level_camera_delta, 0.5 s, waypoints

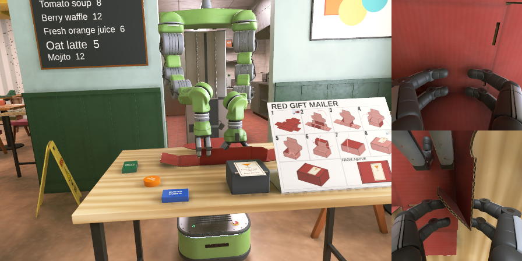R 17 327 981, 0 100 0, 6 0 -100, 30, tips 18 -24 129, 18 22 129, -18 20 128, -18 -20 128. L 155 371 1019, 0 100 -1, 100 0 7, 31, tips 18 25 128, 18 -22 128, -18 -23 128, -18 23 128. Base. Camera 368, -1 22 98, 100 4 0

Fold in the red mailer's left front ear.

R501485504500500500481t500509498i500490499m500492499r500509499 L501510504501500500506t500502503i500496502m500496503r500503502 B500500500
